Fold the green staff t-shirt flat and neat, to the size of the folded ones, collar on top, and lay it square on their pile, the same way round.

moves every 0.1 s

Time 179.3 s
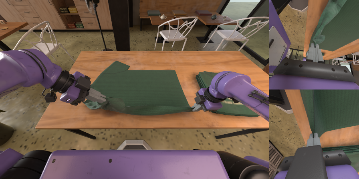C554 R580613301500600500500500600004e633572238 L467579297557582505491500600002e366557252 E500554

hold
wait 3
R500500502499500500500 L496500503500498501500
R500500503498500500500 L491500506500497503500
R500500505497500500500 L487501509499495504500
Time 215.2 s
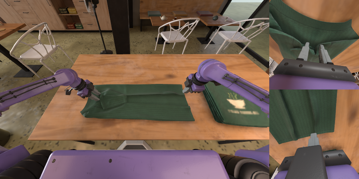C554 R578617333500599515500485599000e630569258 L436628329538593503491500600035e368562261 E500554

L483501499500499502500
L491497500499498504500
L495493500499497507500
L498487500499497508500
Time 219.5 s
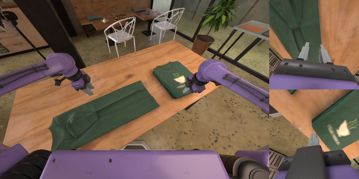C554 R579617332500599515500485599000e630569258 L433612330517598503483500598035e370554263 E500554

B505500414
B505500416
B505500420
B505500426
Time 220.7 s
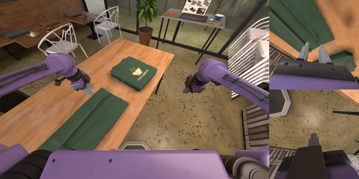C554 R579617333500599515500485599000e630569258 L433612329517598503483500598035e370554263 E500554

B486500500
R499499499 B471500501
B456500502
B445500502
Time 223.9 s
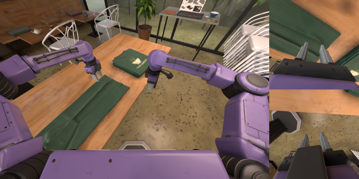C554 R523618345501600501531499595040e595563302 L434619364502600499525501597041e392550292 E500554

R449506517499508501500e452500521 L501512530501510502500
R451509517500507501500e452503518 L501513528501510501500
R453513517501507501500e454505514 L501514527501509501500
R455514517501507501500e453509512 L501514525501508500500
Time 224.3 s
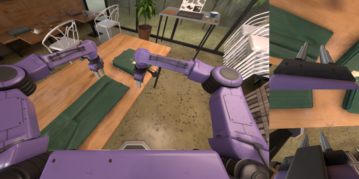C554 R505621351501600499540501592040e578564309 L434623375500600499537501593041e400554299 E500554

R458516516501506501500e455511509 L501515523501508500500
R461518516501506501500e457513506 L501515522501507500500
R464519515501505500500 L501515520501507500500
R468518514501505500500 L501514518501506501500
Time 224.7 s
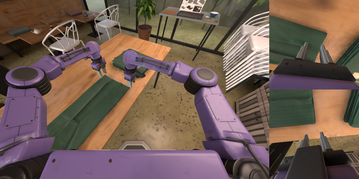C554 R491627357500600499547501588040e561568312 L435629382500600499545501589041e407560305 E500554

R471517513501504500500 L500513516501506500500
R474516512501504501500 L500512514501505500500
R478515511501504501500 L500511512501505500500
R482512509 L501510510
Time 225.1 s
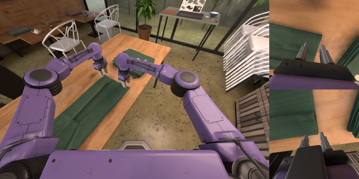C554 R481633361500600499552501586040e548571311 L435633388501600500551500586041e414565308 E500554

R489508506501502500500 L500506507500502501500
L500503503500501500500
L500500501
hold
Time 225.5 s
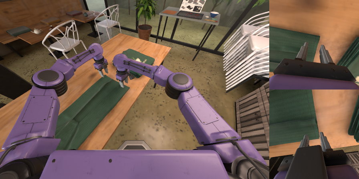C554 R478635362500600500553500585040e543572310 L435635389500600500553500585041e416567309 E500554

hold
R500504500 L500504499
R500509498 L500509498
R500514497e502511500 L499514497
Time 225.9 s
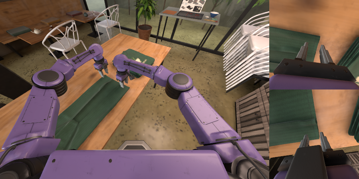C554 R478636362500600500553500585040e543573310 L435636389500600500553500585041e416567309 E500554

R500516496e503511500 L499516497
R501516497 L499516497
R501515498 L500515498
R501513499 L500513498
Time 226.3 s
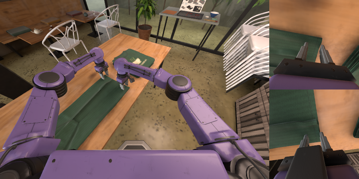C554 R478642361500600500553500585040e544576310 L435642388500600500553500585041e415569308 E500554

R500511499 L500511499
R500508499 L500508500500500500497
R500505500 L500505500500500500509
R500503500 L500503500
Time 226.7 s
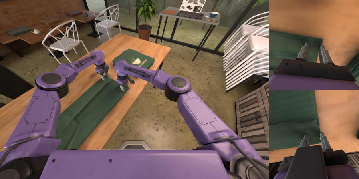C554 R478645361500600500553500585040e544577310 L435645388500600500553500585040e416571309 E500554

hold
hold
hold
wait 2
R499502499499500500494 L500502499500500500494
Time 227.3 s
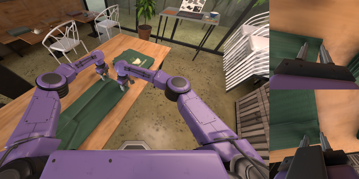C554 R478645361500600500553499585040e544577310 L434645388500600500553500585039e416571309 E500554

R499502498499500500490 L499502498500500500490
R498502497 L498502497
R498502497500500500494 L498502497500500500494
R497502496 L497502497
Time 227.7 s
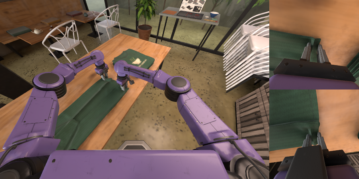C554 R478645360500600500553500585025e544577310 L434645387500600500553500585024e414570308 E500554

R498502497500500500495 L497502497500500500495
R497502496 L497502497
R498502497500500500494 L497502497499500500495
R497502497 L497502497
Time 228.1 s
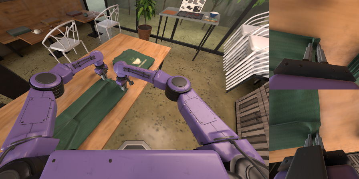C554 R477645359500600501553499585015e544577310 L434645386500600500553499585015e412569308 E500554

R498502497499500500496 L497502497499500500495
R498502497 L497502497
R498502497499500500495 L497502497500500501494
R498502497500500500495 L498502497500500501494
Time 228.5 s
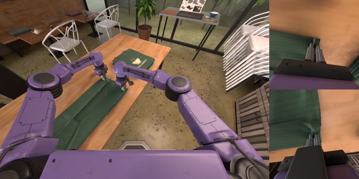C554 R477645358500600500553500585006e544577310 L433645385500600500553500585008e411569307 E500554

L498502498
R498502498 L498502498
R498502498 L498502498
L498502498
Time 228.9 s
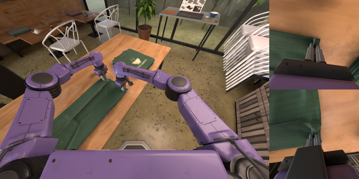C554 R476645357500600500553500585006e544577310 L432645385500600500553500585008e410568307 E500554

hold
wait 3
R499499499499500501500 L499499499499500500500
R499495498 L498494498
R498489497498500501500 L497489497498500501500
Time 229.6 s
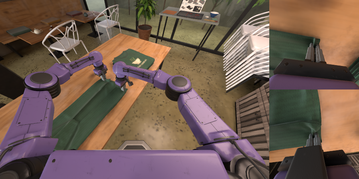C554 R476644357499600500553501585006e544576310 L432644384500600499553501585008e410568306 E500554

R497484495498500501500 L497484496498500501500e497494499
R496480493497500502500 L497480494497500502500e497493498
R495478492496500503500e503494501 L496477492496500502500
R494476490495500503500e502493501 L493475490496500503500
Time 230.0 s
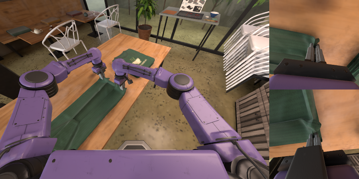C554 R475638355497600497553504585006e545574310 L431638382498600496553504585008e408565306 E500554

R493476488495500503500e502493501 L492475489495500503500
R492475487496500502500e501491501 L492475488495500503500
R492476487496500502500 L492476487495500502500
R492479488496500502500 L493480487496500502500
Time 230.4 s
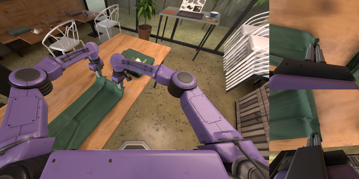C554 R472629351494599491553510584006e546570310 L428629378495599491553511584008e406560304 E500554

R493483490496500502500 L493483489497500502500
R496489493 L496490493
hold
L500499499
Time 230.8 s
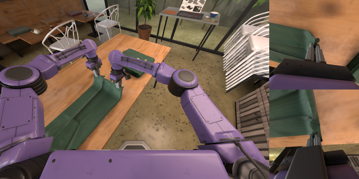C554 R470625348493599488553514584006e546568310 L427625375493599489552513584008e405557303 E500554

hold
hold
R499499499 L500499499
R498495497 L498495497
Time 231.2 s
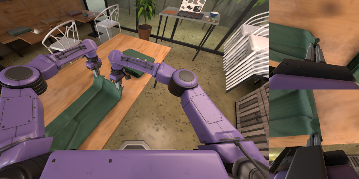C554 R470625348493599488553514584006e546568310 L427625375493599488552514584008e405557303 E500554

R496490494 L496491494
R494485491 L494485490499500501500
R493482488499500501500 L493482488
R491480485 L492479485
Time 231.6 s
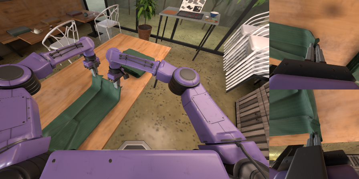C554 R468620345492599488553515584006e546566310 L425620372492599488552514584008e402554301 E500554

R491478484 L490477484499500500500
R489475482499500501500e496489499 L489475482498500500500
R488474481 L488474481498500501500
R487473479498500501500 L487473479498500501500
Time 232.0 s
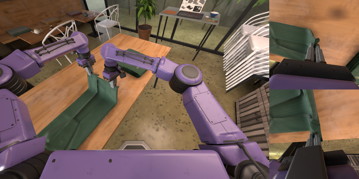C554 R464611339491599487553516584006e545561310 L421611366492599487552516584008e396550296 E500554

R487473478 L486473478
R486472477 L485472477e480491479
R485472476501500499500 L485472476500500500500
R485473476502500499500e489483494 L485473476501500499500
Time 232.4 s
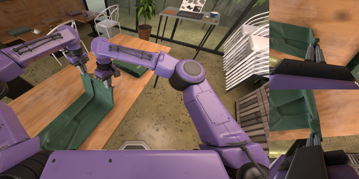C554 R459602330491599487553516584006e542555308 L416602358492599487552516584008e389546288 E500554

R485474476503500498500e488483492 L485474476502500498500
R486475476503500498500e488485492 L485475476503500498500
R485476476503500498500 L486475476503500498500
R486478478 L486477477
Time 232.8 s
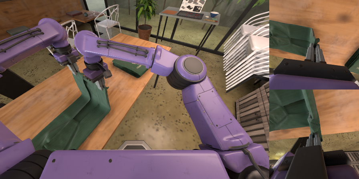C554 R454593322494599490553511584006e538549305 L410593349494599491553511584008e382544279 E500554

R487480479502500499500 L487479478502500499500
R488482481502500499500 L488482480501500499500
R489484482502500498500 L489484482502500499500
R490486484 L490486484501500499500
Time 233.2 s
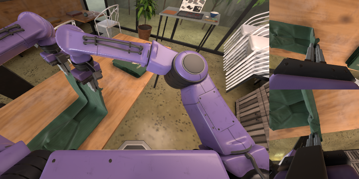C554 R450587315496600493553508584006e534544301 L406587343495600493553508585008e377544271 E500554

R492488486501500499500 L492488487501500499500
R495492492 L495493492
hold
hold
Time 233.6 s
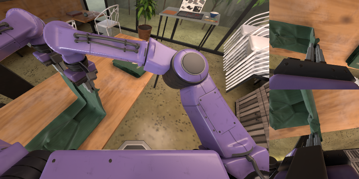C554 R448584313496600494553507584006e532541299 L404584340496600494553507585008e375545267 E500554

hold
hold
hold
B500500501
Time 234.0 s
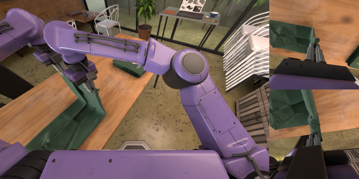C554 R448584313496600493553508584006e532541299 L404584340496600494553507585008e375545267 E500554

R501500500 L501499501 B500500502
R502500501 L502499502 B499500504
R502500502 L503499503500501500500 B499500506
R503500502501501500500 L503500503 B499500508
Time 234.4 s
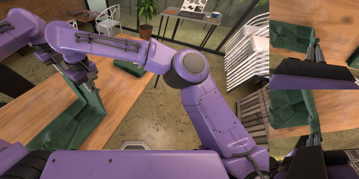C554 R448584313496600493553508584006e532541299 L405584341496600494553507584008e375544268 E500554

R504500503 L504500504 B499500510
R505500504500502500500 L506500506500501500500 B498500512
R506500505 L509499508501502500500 B498500514
R508499505500502500500e506503504 L511499510501503500500 B498500515
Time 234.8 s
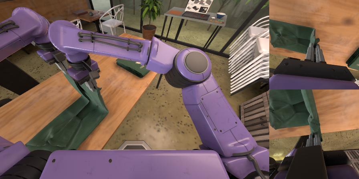C554 R450584315496600494555507583006e534541300 L407584343496600494555507583008e377543270 E500554

R509499507500503500500 L512499511501503500500 B498500517
R511500508500503500500 L514500513500503500500 B497500518
R512500509500504500500 L516500514500504500500 B497500520
R514500509500504500500 L517500515500504500500 B497500521
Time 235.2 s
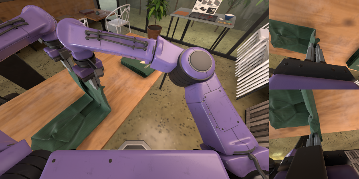C554 R454584317496600494558507581006e537541301 L412584347496600494558507581008e381541275 E500554

R514499509500504500500 L519500515500504500500 B497500522
R515500511500504500500 L520499517500504499500 B497500523
R516500511500505499500 L522500517500505499500 B497500524
R518500511500505499500 L523499518501505500500 B497500525
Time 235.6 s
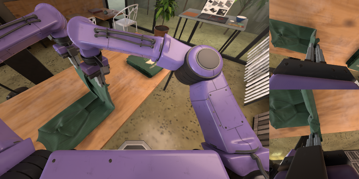C554 R459584321496600494563507578006e542541302 L419584353496600494563507578008e386539281 E500554

R519500510500505500500 L524500518501505500500e518499520 B496500525
R520499510500505500500 L526499518501505500500e519500520 B496500526
R520500510500506500500e519502505 L527500518500506500500 B496500526
R520500511500506500500 L528500518500506500500 B497500527
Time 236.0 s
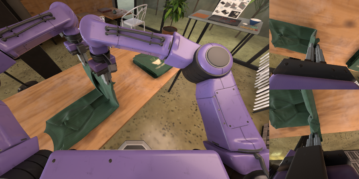C554 R466584325495600495568507573006e548540304 L428584360495600494568507573008e393539289 E500554

R521500511500506500500 L528500518500506500500 B496500526
R522500511500506500500 L529500518501506500500 B496500526
R522499509500506500500 L530499517501506500500 B496500525
R522499508500505500500 L530499515501506500500 B497500525
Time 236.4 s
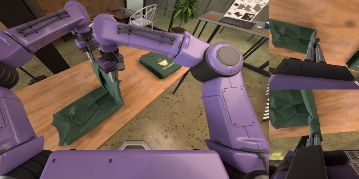C554 R474584329495600495573507568006e555540305 L438584366495600495573507568008e402538295 E500554

R522500508500505500500e519501501 L529500515501505500500 B497500525
R521500508500505499500e518502501 L528501515500505500500 B497500524
R521500507500506499500 L528500514500505500500 B497500523
R520499506500506500500 L529499513500506500500 B497500521
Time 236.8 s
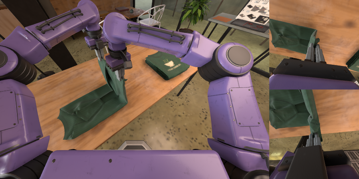C554 R481584331495600496577507563006e562540305 L448584371494600495577508563008e412539300 E500554

R521500506500505500500 L528499511501506500500 B497500520
R520500505499505500500 L527499511501505500500 B497500519
R519500505499504500500 L525500510501504500500 B497500518
R516500504500504500500 L523500509500504500500 B498500516
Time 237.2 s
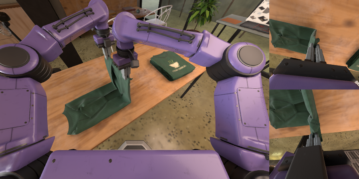C554 R488584333494600495581507558006e568540304 L457584375494600496581507559008e422540304 E500554

R516500504500504500500 L522500508500504499500 B498500514
R515500503500504499500e512502498 L521500507500504500500 B498500512
R514500503500504500500 L519500506501504500500 B498500511
R512499501500503500500 L517500504 B499500509
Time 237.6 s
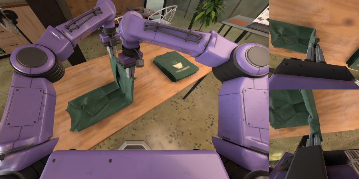C554 R493584334494600496584507554006e572540303 L465584377494600496584507554008e430542306 E500554

R510499501500503500500 L514500504501502500500 B499500507
R508500501 L512500503500502500500 B499500504
R507500501500502500500 L510500502 B500500503
R506500500 L509499501500502500500
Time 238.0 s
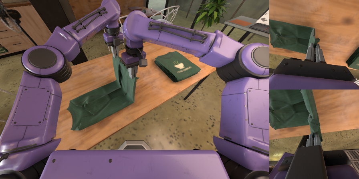C554 R496584335494600496585507552006e575540303 L469584378494600496585507553008e435543306 E500554

R505500500500501500500 L506500502
R504500500 L505500501
hold
L502499500
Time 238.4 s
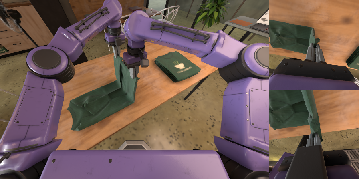C554 R497584335494600496585507552006e576539303 L470584379494600496585507552008e437543306 E500554

hold
L501500500500501500500
L500500500
hold
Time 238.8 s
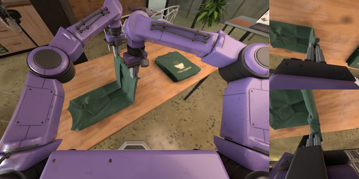C554 R497584335494600496585507552006e576539302 L471584379494600496586507551008e438543306 E500554

hold
hold
hold
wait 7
Re500508504
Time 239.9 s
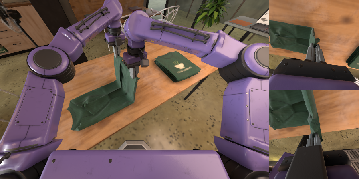C554 R497584335494600496585507552006e576539303 L471584379494600496586507551008e438543306 E500554

Re500520509
Re499531513
Re497536514
Re495537513 L501500500
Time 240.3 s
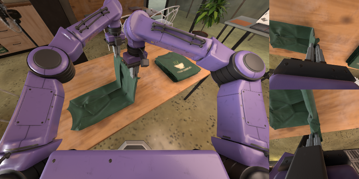C554 R497584335494600496585507552006e576548306 L471584379494600496586507551008e438543306 E500554

Re493535511
R497497498e490523508 L498497498
R494494496501500499500 L494493496501500499500
R491489494501500498500 L489489494501500498500
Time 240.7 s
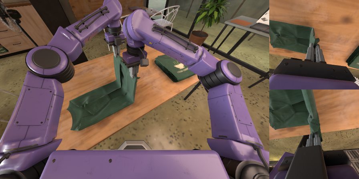C554 R496583334494600496585507552006e573557309 L470583378494600497586507551008e436543306 E500554

R488487491502500497500 L486486492502500497500
R485486490502500496500 L484485490502500497500
R483486489502500496500 L483485489502499497500
R481486488502500497500 L481486487501499496500
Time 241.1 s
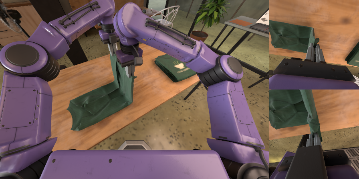C554 R492578331498600498586502552006e569551308 L465578375497600499586503552008e427538303 E500554

R479487487502500497500e478485497 L478487486501500496500
R476488485502500497500e475486497 L475488485502500496500
R473489483502500497500e471486496 L472489484502500497500
R470491482503500497500 L471491483502500496500
